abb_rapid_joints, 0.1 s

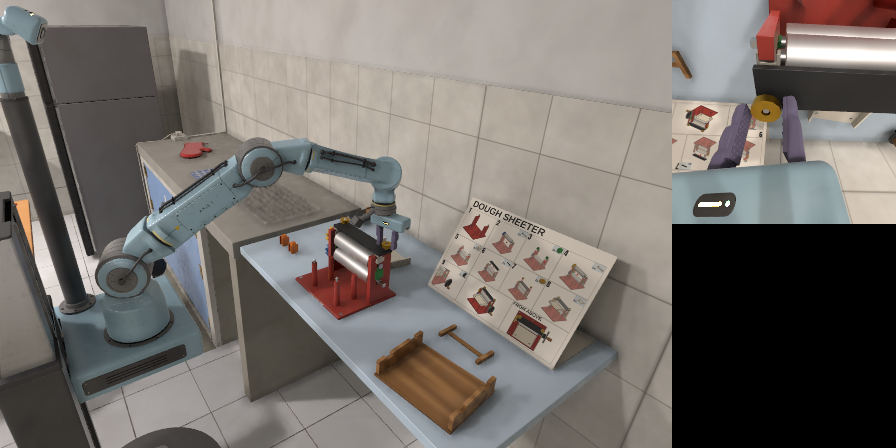R joints 19 49 1 58 -27 86 -57, 680 -209 189, 0 -1 -100, -25 97 -1, 36. Torso joints 515. Base. Camera -29 -1004 752, 51 74 -44, 82 -57 1
MoveAbsJ [18.9,49.5,1.1,58.0,-26.6,86.2,-57.5], vmax, fine, tool0;
g_MoveTo 35.9;
Set_torso [515.5];
Set_base [0.0,0.0,0.0];

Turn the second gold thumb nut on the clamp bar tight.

MoveAbsJ [22.0,48.6,6.8,60.1,-31.0,84.9,-81.6], vmax, fine, tool0;
Set_base [-0.1,0.0,0.0];
